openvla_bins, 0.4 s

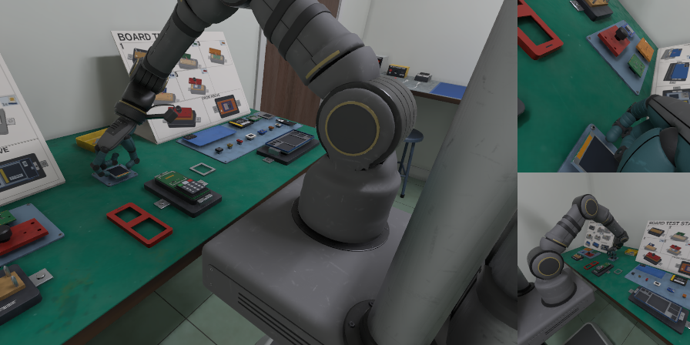R -301 1 622, -9 87 49, -59 35 -73, 23, tips 13 15 91, 13 65 92, 5 37 62. Base. Camera 341, 9 -87 -49

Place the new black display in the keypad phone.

128 128 128 128 128 128 45 129 135 128 129 121 128 128 128 128 128 128 128
